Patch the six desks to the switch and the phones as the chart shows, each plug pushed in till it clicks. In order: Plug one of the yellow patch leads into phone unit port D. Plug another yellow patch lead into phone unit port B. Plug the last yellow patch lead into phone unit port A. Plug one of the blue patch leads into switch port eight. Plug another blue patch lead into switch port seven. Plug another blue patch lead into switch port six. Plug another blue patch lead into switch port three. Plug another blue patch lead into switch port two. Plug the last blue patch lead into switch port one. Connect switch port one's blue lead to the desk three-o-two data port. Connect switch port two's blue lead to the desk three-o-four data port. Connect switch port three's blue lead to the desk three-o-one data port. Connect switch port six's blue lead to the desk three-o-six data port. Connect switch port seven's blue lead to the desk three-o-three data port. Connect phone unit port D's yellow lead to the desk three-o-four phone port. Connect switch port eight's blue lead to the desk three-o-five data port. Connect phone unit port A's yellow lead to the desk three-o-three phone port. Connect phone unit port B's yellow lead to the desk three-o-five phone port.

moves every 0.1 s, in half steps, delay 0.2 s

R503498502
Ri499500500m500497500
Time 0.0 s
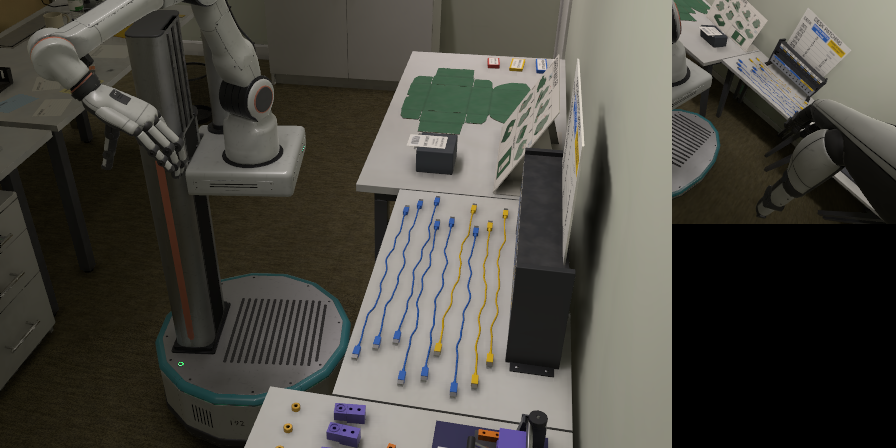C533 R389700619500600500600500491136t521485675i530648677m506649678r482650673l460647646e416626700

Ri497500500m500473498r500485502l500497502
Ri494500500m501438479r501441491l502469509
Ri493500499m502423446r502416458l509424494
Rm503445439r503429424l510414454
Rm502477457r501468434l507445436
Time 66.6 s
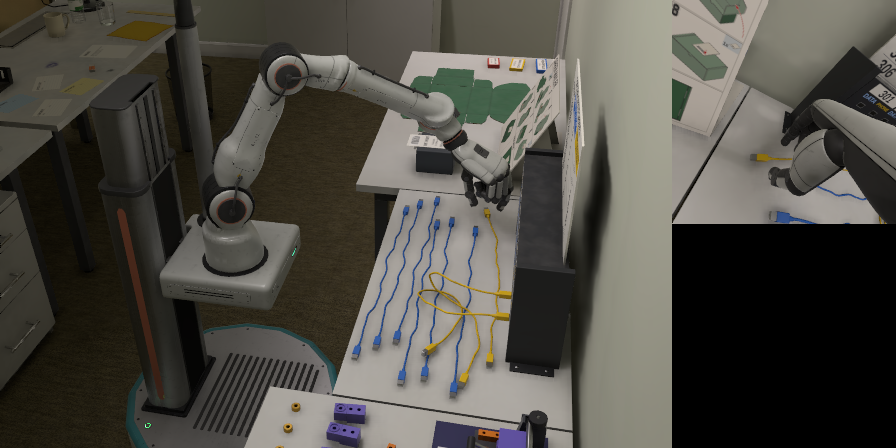C533 R593772683505600504592497460028t521532676i521603678m509561605r486557594l470555585e466667665

hold
R500502500500492500500t501503500i500497500
R502506504500484500500t501509500i500492500
R504508505502474501500t500501500i500499500
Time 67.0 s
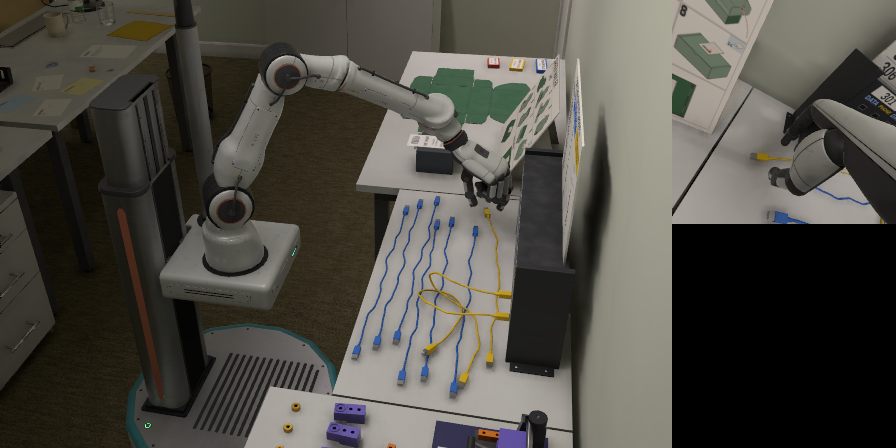C533 R593772683505600504593497462028t521532676i521603678m509561605r486557594l470555585e466667665

R505510508502466501500t500505499i500494499m500501499r500500499l500500499
R506510509503466499500t499500500i500498500m500501501r499500500l500501500
R506510509501468498500t500503500i500496500m500500501l500500501
R504510505501476498500t500502500i499497500r500500501l500500501
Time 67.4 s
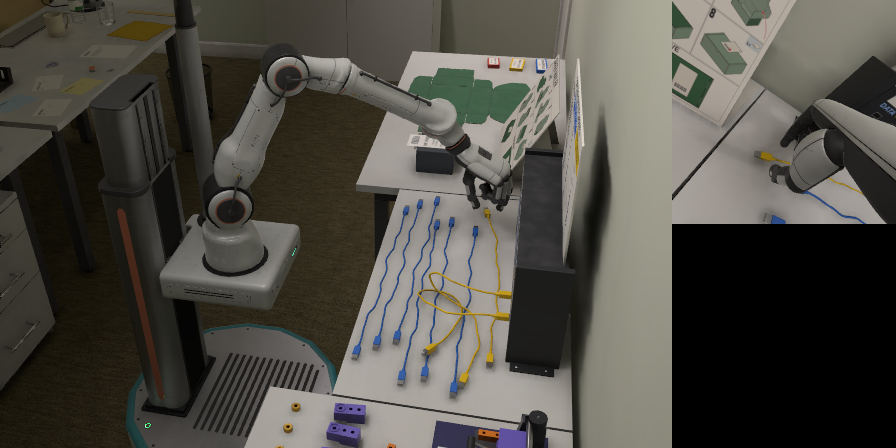C533 R594774685503600504598498480022t522537676i522599678m509562605r486557594l470555584e467667664

R502512501501486498500t500503500i499496500
R499514502503494499500t500503500i500496500
R498516503t500503500
R497516501t500501500i500497499r500500499l501500499
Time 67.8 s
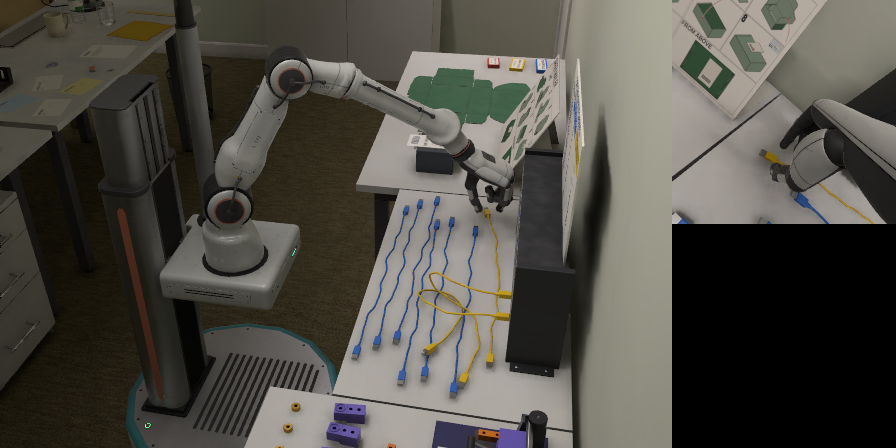C533 R595777686502600505600498498017t521540676i521594678m509562605r486557594l469555585e469668662

R497516501t500508498i501490497m500500497r500501497l501500497
Rt500499500i500501500m500501500r500500499l501500500
Rt500505499i501496499m500500499r500500499l500500499
Rt501511497i502491497m500500496r500500496l500501497
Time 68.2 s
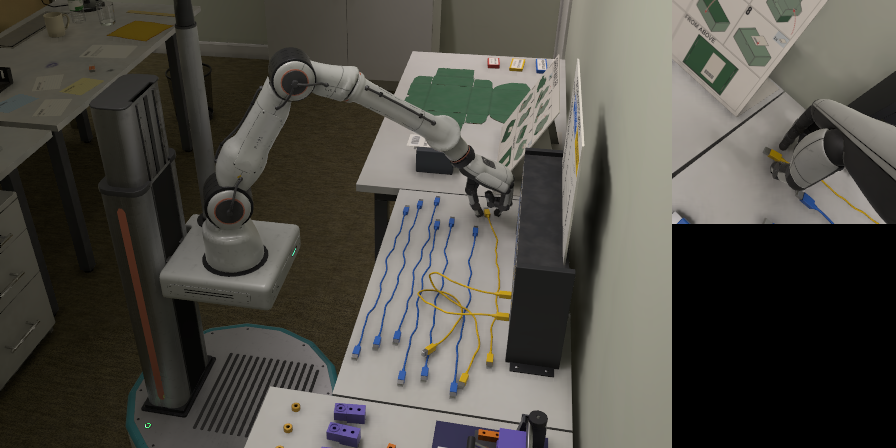C533 R595781687502600506600498499011t522543676i522589677m509561605r486557593l470555584e471669663

Rt502516496i503484495l501501496
R498502499t501510497i501491497m500500495r500500496l501501496
Rt501510497i501491497m500500496r500500496l501501497
Ri501490497m500500496r500501496l501501497
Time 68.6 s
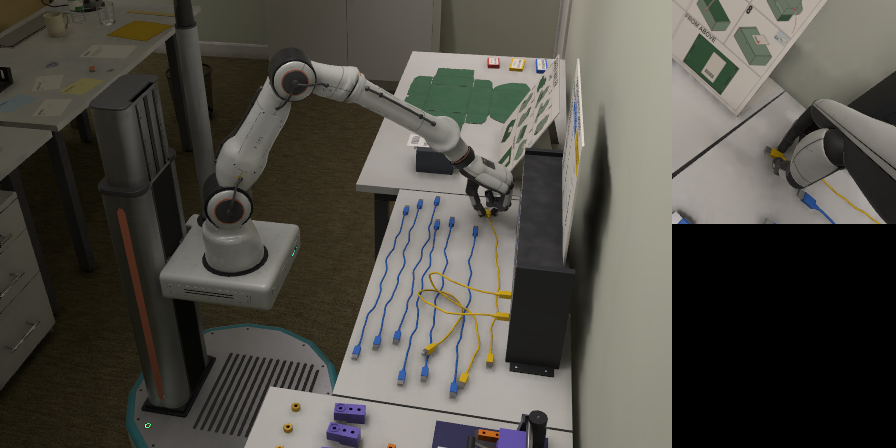C533 R595781687502600506600498499000t522551674i524582675m509562601r486557589l470556581e471669663

Rt501510497i501489497m500500496r500501496l500501497
Rm500500496r499501496l500501497
Rt501511497i501488497m500500496r499501496l500501497
Rt501512496i501488496m500500496l500501497
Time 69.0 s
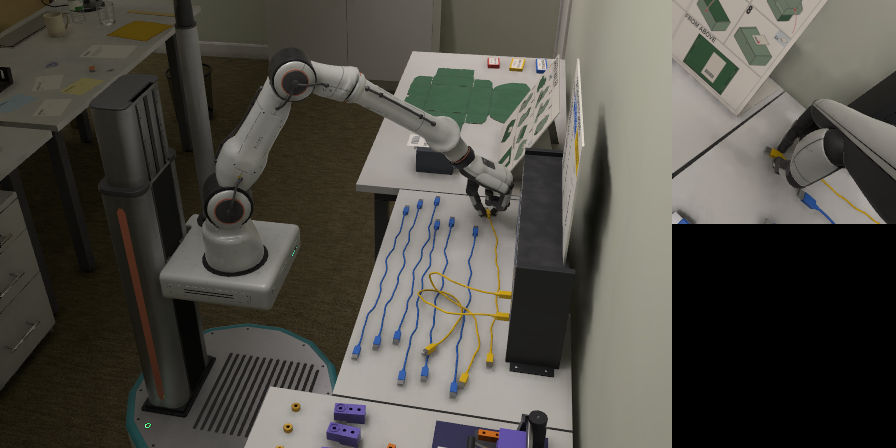C533 R595781687502600506600498499000t522552674i524581676m509562596r486558585l470558577e471669663

R497498498i501487496m500501496r500502498
R497490498t502514496r500502498l500501498
R496476500
R489456498500504500500i502486495m500501499r499502499
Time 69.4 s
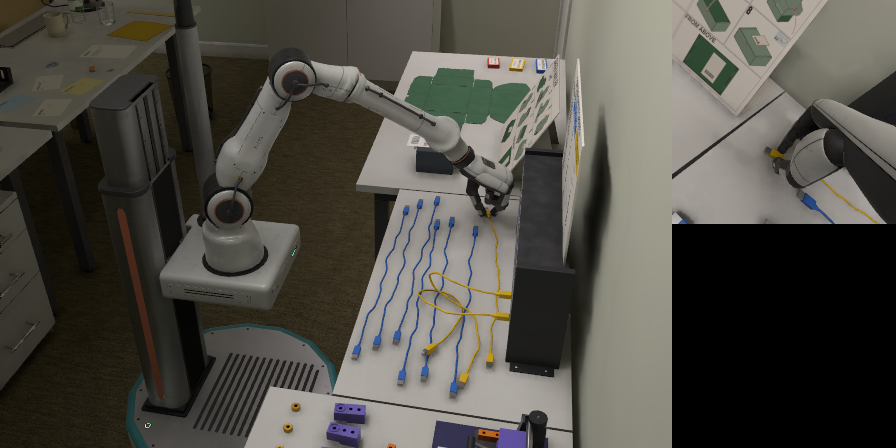C533 R596781687503600506600498499000t522551674i523581676m509562591r486559581l469559573e471669663

R475442494501510498500
R454436487501522498500
R434434482501532498500
R423430480501536498500
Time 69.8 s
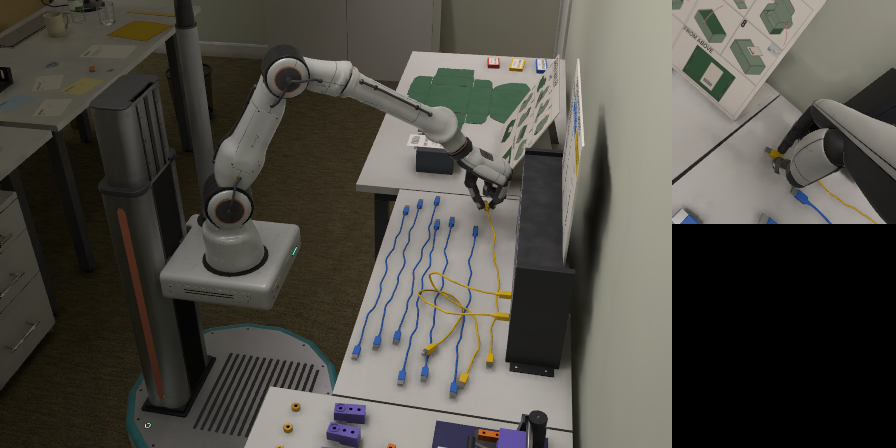C533 R593773686503600506600497495000t522551675i523581676m509564589r485561580l469560572e465666662

R421432478500536500500
R427438473501538503500
R430444468502538501500
R436454459502538501500
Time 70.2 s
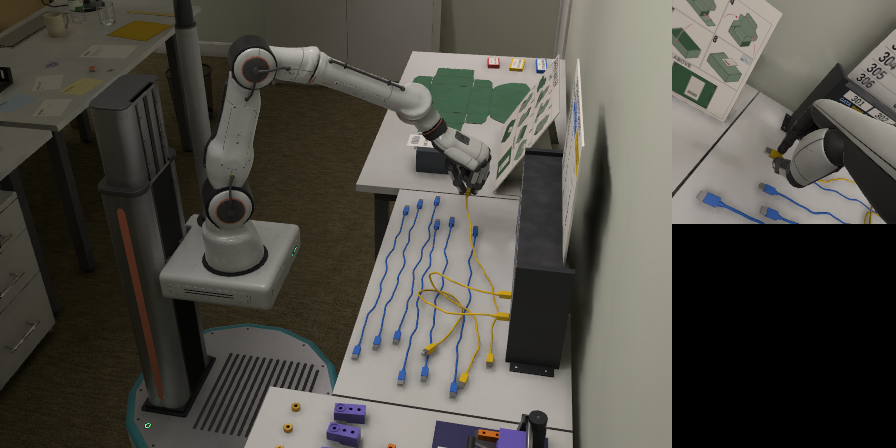C533 R578759683507600507595495470000t522551675i523581676m509564589r485561580l469560572e447660660

R438462451501538503500
R445472444501536503500
R451480438502536501500
R455490429500538500500t501515496
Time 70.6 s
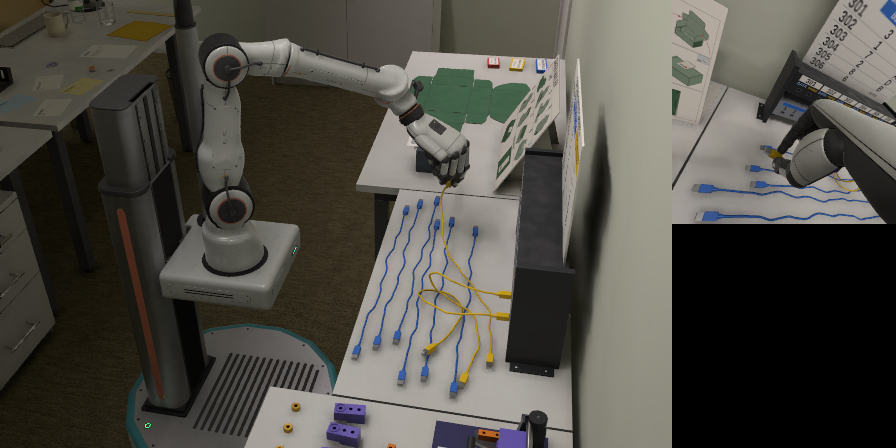C533 R564749674510599506583495444000t522551675i523581676m509564589r485561580l469560572e432657656

R459496422499538502500
R460500420501538503500
R463500420502538501500i503484495
R462500419500538500500
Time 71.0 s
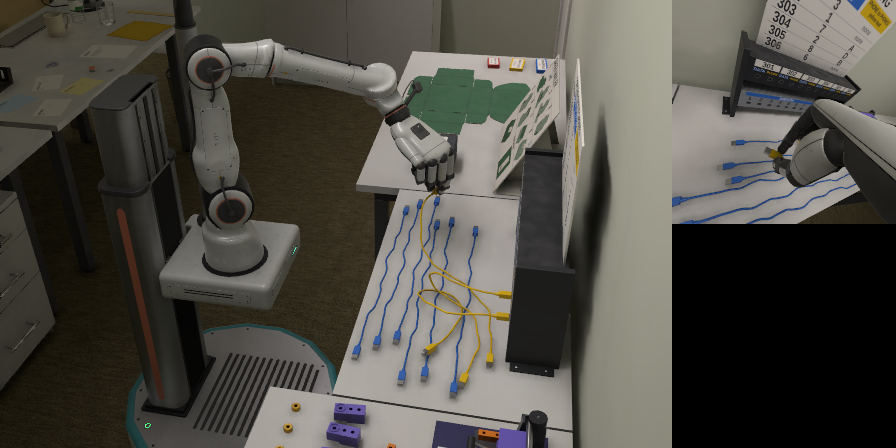C533 R555746660513599505564495423000t521551675i523581676m509564589r485561580l469560572e424657654

R462500419500538500500
R463500417500538500500t502517495i502484494
R465502416500540500500
R475506416500540500500
